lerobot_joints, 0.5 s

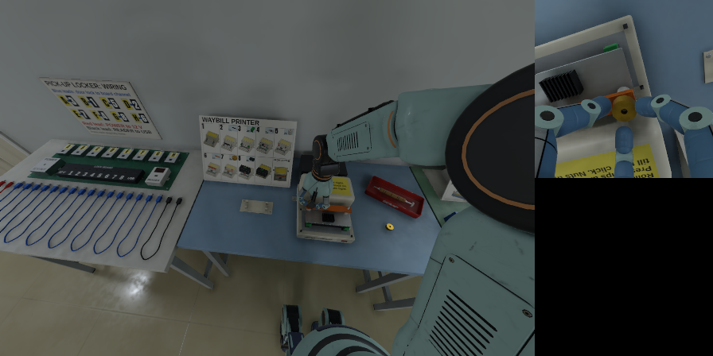R joints -12 14 115 -3 42 -28, 401 89 140, 0 0 -100, 74 67 0, 27, tips 0 -22 146, 18 11 146, -19 11 146. Torso joints 250. Base. Camera 50 217 692, 63 6 -78, 9 -100 0
{"j1.pos": -12.3, "j2.pos": 14.3, "j3.pos": 114.8, "j4.pos": -3.1, "j5.pos": 42.0, "j6.pos": -27.8, "grip.pos": 19, "thumb_x.pos": 0.0, "thumb_y.pos": -22.2, "thumb_z.pos": 146.3, "index_x.pos": 18.1, "index_y.pos": 10.5, "index_z.pos": 146.4, "middle_x.pos": -18.6, "middle_y.pos": 11.0, "middle_z.pos": 146.1, "t1.pos": 249.7, "forward.pos": 0.0, "left.pos": 0.0, "turn_left.pos": 0.0}

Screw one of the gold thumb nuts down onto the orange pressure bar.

{"j1.pos": -12.3, "j2.pos": 14.4, "j3.pos": 114.6, "j4.pos": -3.1, "j5.pos": 42.4, "j6.pos": -95.8, "grip.pos": 20, "thumb_x.pos": 0.0, "thumb_y.pos": -22.2, "thumb_z.pos": 146.2, "index_x.pos": 18.4, "index_y.pos": 10.7, "index_z.pos": 146.5, "middle_x.pos": -19.2, "middle_y.pos": 11.2, "middle_z.pos": 146.5, "t1.pos": 249.7, "forward.pos": 0.2, "left.pos": 0.1, "turn_left.pos": 0.0}
